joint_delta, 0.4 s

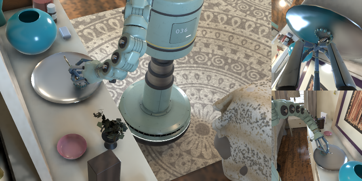R joints 82 29 -25 9 -40 30 65, 157 -530 44, -71 -33 -63, 20 -94 26, 0, tips 0 -4 189, -10 3 180, 3 4 190, -6 8 192, -10 -3 193. Torso joints 228. Camera 1287 -854 1275, -58 32 -75, 42 90 6

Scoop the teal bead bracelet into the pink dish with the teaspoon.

R433531547454441535435501t500509497i512496506m496494497r506492497l509503497 T498
